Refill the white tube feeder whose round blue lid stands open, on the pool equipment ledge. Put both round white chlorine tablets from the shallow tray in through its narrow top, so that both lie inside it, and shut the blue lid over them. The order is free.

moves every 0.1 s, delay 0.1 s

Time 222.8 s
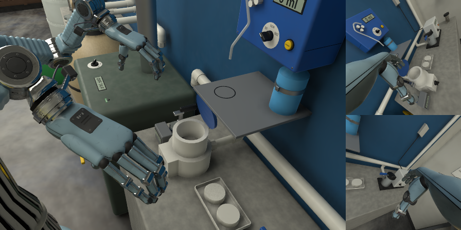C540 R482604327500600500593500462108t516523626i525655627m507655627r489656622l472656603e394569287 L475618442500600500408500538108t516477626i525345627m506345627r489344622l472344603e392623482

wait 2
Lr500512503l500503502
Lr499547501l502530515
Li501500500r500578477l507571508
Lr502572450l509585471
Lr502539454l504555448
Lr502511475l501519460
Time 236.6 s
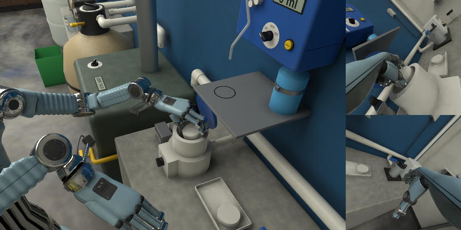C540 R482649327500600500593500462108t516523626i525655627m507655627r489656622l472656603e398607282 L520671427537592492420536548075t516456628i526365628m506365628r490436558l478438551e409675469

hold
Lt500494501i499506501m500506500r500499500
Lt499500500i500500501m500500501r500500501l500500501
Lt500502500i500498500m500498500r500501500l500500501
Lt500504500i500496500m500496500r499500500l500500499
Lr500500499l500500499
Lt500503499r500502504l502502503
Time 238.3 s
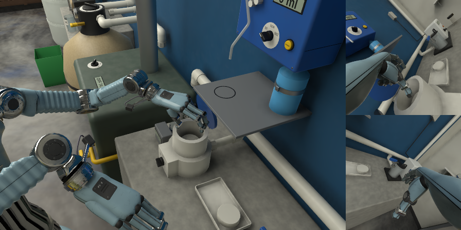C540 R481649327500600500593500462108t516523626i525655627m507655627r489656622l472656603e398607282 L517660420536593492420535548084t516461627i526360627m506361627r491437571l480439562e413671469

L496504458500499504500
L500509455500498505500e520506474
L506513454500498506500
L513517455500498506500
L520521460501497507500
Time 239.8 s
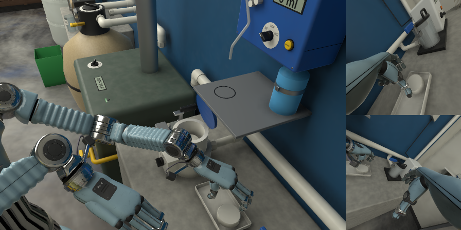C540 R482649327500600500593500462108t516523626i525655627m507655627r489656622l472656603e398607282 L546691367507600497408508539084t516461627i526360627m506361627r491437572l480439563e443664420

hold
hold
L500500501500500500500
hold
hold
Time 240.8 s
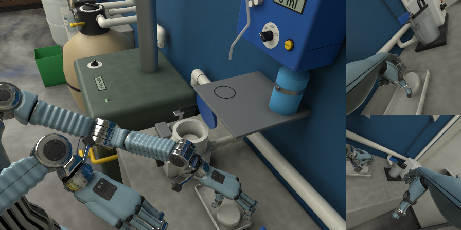C540 R482649327500600500593500462108t516523626i525655627m507655627r489656622l472656603e398607282 L549701366508600497408508539084t516461627i526360627m506361627r491437572l480439563e444663414

L500515500
L498511501
L497508501
L497506501
L499505501t501501500
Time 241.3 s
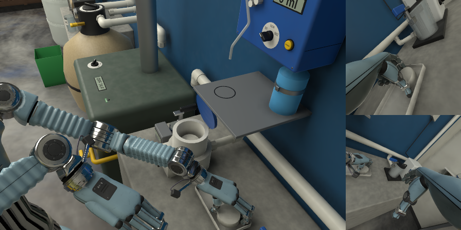C540 R481649327500600500593500462108t516523626i525655627m507655627r489656622l472656603e398607282 L548708366508600497408509538084t516461627i526360627m506361627r491437572l480439563e442666413

hold
L499501500
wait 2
Lt500494500i500507500m500506500
Lt500488500i500513500m500512500
L500501500t500499500i500513500m500512500
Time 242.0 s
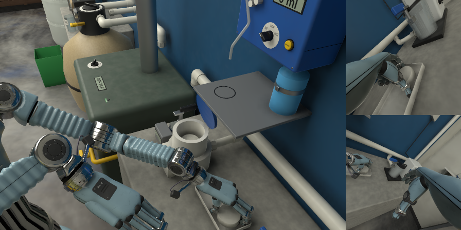C540 R481649327500600500593500462108t516523626i525655627m507655627r489656622l472656603e398607282 L548709366508600497408509538082t516461627i526362627m506362627r491437572l480439563e442666414

Lt500498500i499503501m500503500r500500498l500500499
Lt500492501i499506501m500505500r500501496l501500497
Lt500485501i499508501m500507500l501500496
Li499509501r500500496l501500496
Lt500486501i499511501m500511500r500500496l501500497
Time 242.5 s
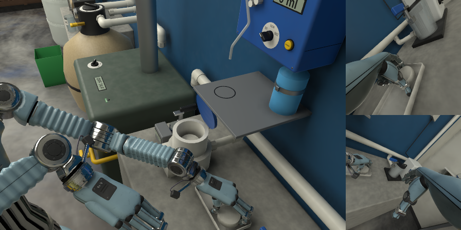C540 R481649327500600500593500462108t516523626i525655627m507655627r489656622l472656603e398607282 L548709366508600497408509538076t516457628i526365627m506365627r491438569l480439560e442666413

Lr500500496l501500497
Li499512501r499500496l500500497
hold
Lr499500496l500500497
L500500500
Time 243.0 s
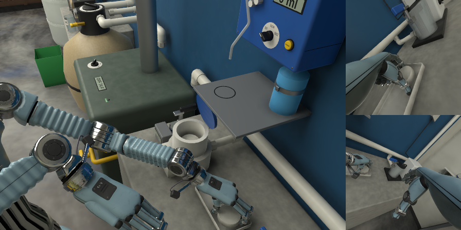C540 R481649327500600500593500462108t516523626i525655627m507655627r489656622l472656603e398607282 L548709366508600497408509538074t516456628i526365627m506365627r491438563l479439555e442666414

L500497500r500499497l500499497
L499489501
L498478503
L494465507500501498500r499498499l500499499
L488458512499502497500
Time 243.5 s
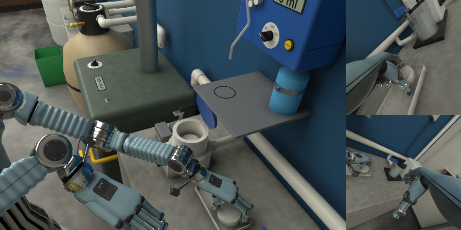C540 R482649327500600500593500462108t516523626i525655627m507655627r489656622l472656603e398607282 L548704367508600497408509538074t516455628i526365627m506365627r491438559l478438552e442666415

L483456518499502497500
L480457522500502496500
L477459525500502495500
L474462528499503495500
L473465530499503495500
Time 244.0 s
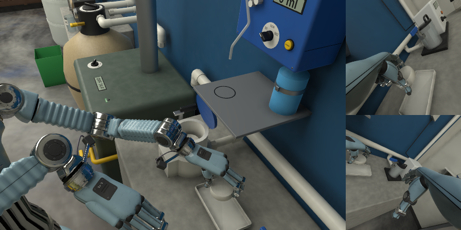C540 R482649327500600500593500462108t516523626i525655627m507655627r489656622l472656603e398607282 L539682377516599496410516541074t516455628i526365627m506365628r490436558l478437551e438669432

L472467532499503495500
L472470534500503494500
L472474537500503494500
L474478541499504494500
L477482544499504494500
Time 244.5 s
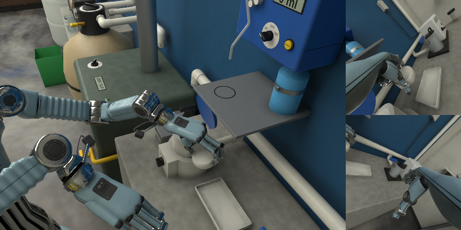C540 R482649327500600500593500462108t516523626i525655627m507655627r489656622l472656603e398607282 L525666395528596494415527545074t516455628i526365627m506365628r490436558l478437551e428670453

L483488545500503495500
L489493545500502496500
L495496541
L500498535500500499500
L503500528500500499500
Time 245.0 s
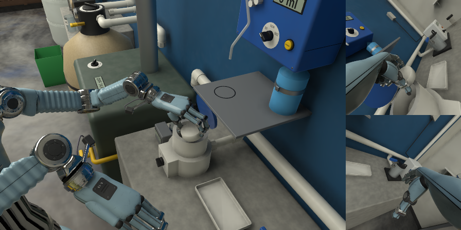C540 R481649327500600500593500462108t516523626i525655627m507655627r489656622l472656603e398607282 L518660418536593492420535549074t516455628i526365627m506365628r490436558l478437551e415669469

L503501520
L501500511
hold
hold
hold
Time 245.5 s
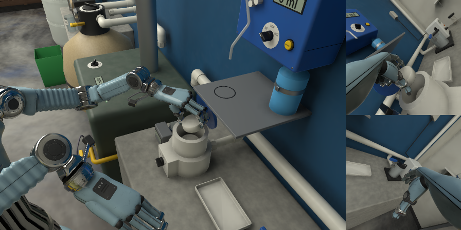C540 R481649327500600500593500462108t516523626i525655627m507655627r489656622l472656603e398607282 L519661427537593492420536549074t516455628i526365627m506365628r490436558l478437551e412668472

L500507501
L501515501
L501519501
L500518500
L500515500
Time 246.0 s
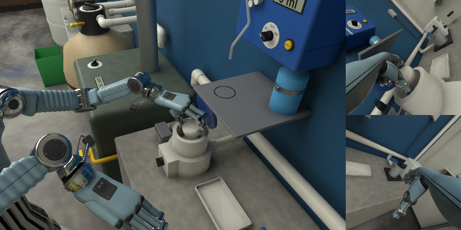C540 R482649327500600500593500462108t516523626i525655627m507655627r489656622l472656603e398607282 L520667428536593492420536549074t516455628i526365627m506365628r490436558l478437551e411671471

L499512500
L499506500
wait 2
Lt501494501i499506501m500506500
Lt499500500i500500501m500501500
Lt500502500i500498500m500498500
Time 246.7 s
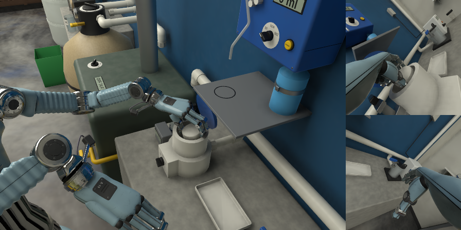C540 R482649327500600500593500462108t516523626i525655627m507655627r489656622l472656603e398607282 L519672428537593492420536549074t516455628i526365628m506364628r490436558l478437551e409673471

Lt500504500i500496500m500496500
Lt500503500
Lt500503499r500499504l501502503
Lt500502499m501499500r500501505l501501504
Lt500502499r501503506l502501507
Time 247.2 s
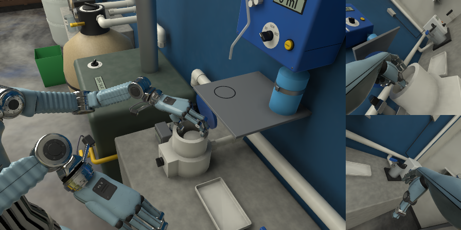C540 R482649327500600500593500462108t516523626i525655627m507655627r489656622l472656603e398607282 L519671428537593492420536549083t516460628i526360628m506361628r490436561l478438553e409673471

L499496499r500501507l501500503
L499489497l501500502
L498481496r500498504l501500502
L497477495r500500503
L492477499r500500503l500500502
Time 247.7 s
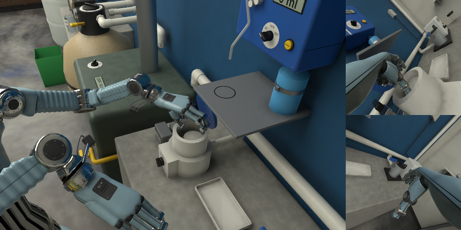C540 R481649327500600500593500462108t516523626i525655627m507655627r489656622l472656603e398607282 L519666426537593492420536549085t516462627i526360628m507360628r491437569l479439559e410671471

L485479507498499501500l500500502
L478484517497498503500r500499501e488497511
L475489525496497504500l501500502
L476492531495497505500
L479492535494497506500
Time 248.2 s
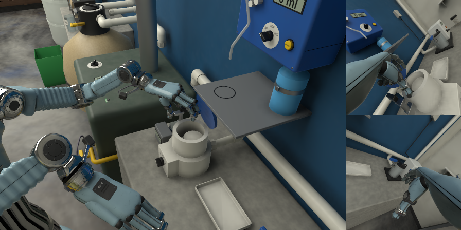C540 R482649327500600500593500462108t516523626i525655627m507655627r489656622l472656603e398607282 L509657434533594488417535544085t516462627i526360628m507360628r491437572l479439562e406669476

L486491538493496507500
L494491540493496507500
L504491540493496507500
L514490538492495508500
L525493529492494508500
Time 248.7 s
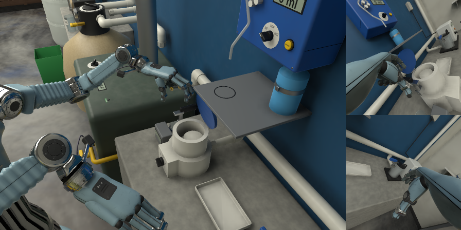C540 R481649327500600500593500462108t516523626i525655627m507655627r489656622l472656603e398607282 L505652455523595478410529533085t516462627i526360628m507360628r491437572l479439562e401664481

R500500500 L533498516492494508500
L532503502493495507500
L525506490495496505500
L516507483497497502500
L508506483
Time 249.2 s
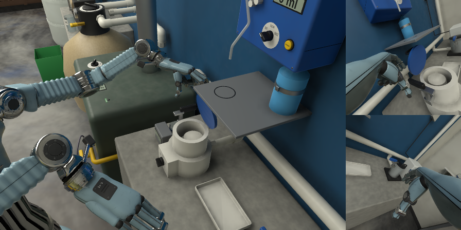C540 R482649327500600500593500462108t516523626i525655627m507655627r489656622l472656603e398607282 L520653457512593466405521523085t516462627i526360628m507360628r491437572l479439562e414655478

L503504487500499500500
L501502494
hold
hold
hold
L492500496501500500500
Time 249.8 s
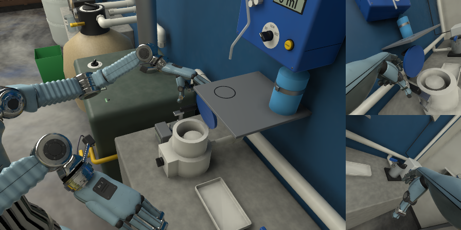C540 R482649327500600500593500462108t516523626i525655627m507655627r489656622l472656603e398607282 L521654453512593466405521522085t516462627i526360628m507360628r491437572l479439562e415656476

L483501491503499500500
L478501487505498500500
L476503485507499501500
L477507485508499502500
L479510486508499502500
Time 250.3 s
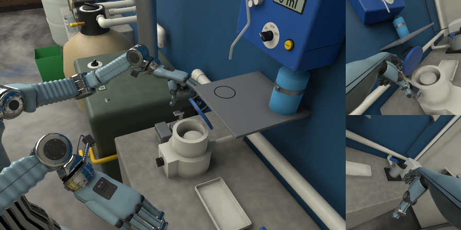C540 R482649328500600500593500462108t516523626i525655627m507655627r489656622l472656603e398607282 L513655448513596473404519521085t516462627i526360628m507360628r491437572l479439562e408658480

L482512488507500502500
L486513490507500502500
L490514493506500502500
L493512494504500501500
L495510495503500501500
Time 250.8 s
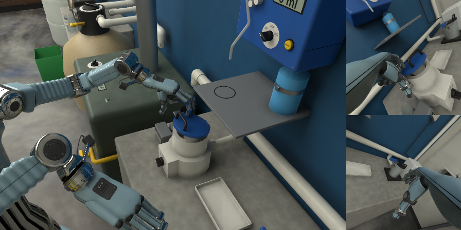C540 R482649327500600500593500462108t516523626i525655627m507655627r489656622l472656603e398607282 L504662443511599487403513521085t516462627i526360628m507360628r491437572l479439562e403660482

L497507497503500501500
L498504499
hold
L500501500500500500500m500501500
hold
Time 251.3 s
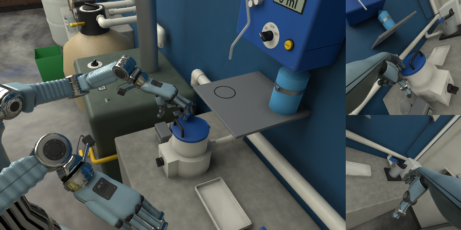C540 R481649327500600500593500462108t516523626i525655627m507655627r489656622l472656603e398607282 L503665442510599491403512522085t516462627i526360628m507359627r491437572l479439562e402661483

L499499500
L497488502
L494475504
L487466507
L480463510
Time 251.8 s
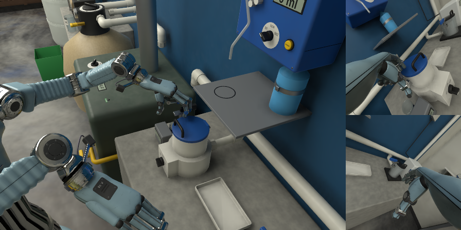C540 R482649327500600500593500462108t516523626i525655627m507655627r489656622l472656603e398607282 L502661443510599491403512521085t516462627i526360628m507360627r491437572l479439562e402658483

L476466511
L476472512
L478478511
L481484509
L488491504
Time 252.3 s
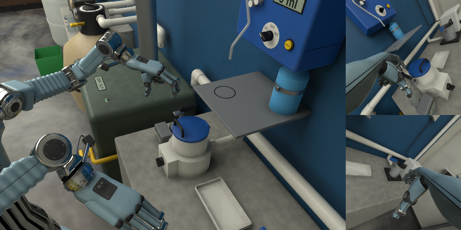C540 R482649327500600500593500462108t516523626i525655627m507655627r489656622l472656603e398607282 L490644449511599491403512521085t516462627i526360628m507361627r491437572l479439562e398653487

L496497501
hold
hold
hold
hold
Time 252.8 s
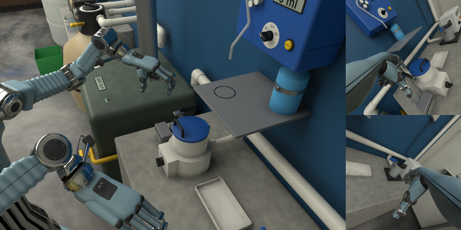C540 R482649327500600500593500462108t516523626i525655627m507655627r489656622l472656603e398607282 L487642450510599491403512522085t516462627i526360628m507361627r491437572l479439562e398653487

hold
hold
hold
hold
hold
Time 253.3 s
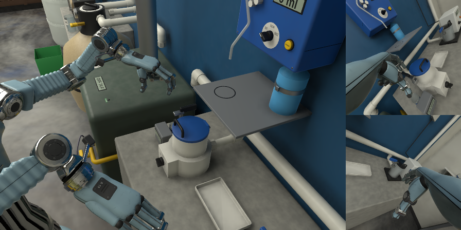C540 R482649327500600500593500462108t516523626i525655627m507655627r489656622l472656603e398607282 L487642450510599491403512522085t516462627i526360628m507361627r491437572l479439562e398653487

hold
hold
hold
hold
hold
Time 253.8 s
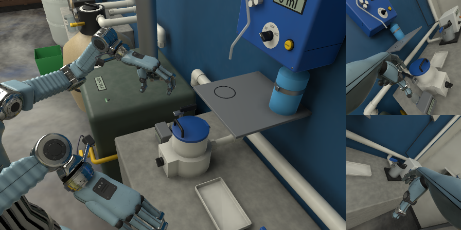C540 R482649327500600500593500462108t516523626i525655627m507655627r489656622l472656603e398607282 L487642450510599491403512522085t516462627i526360628m507361627r491437572l479439562e398653487

done
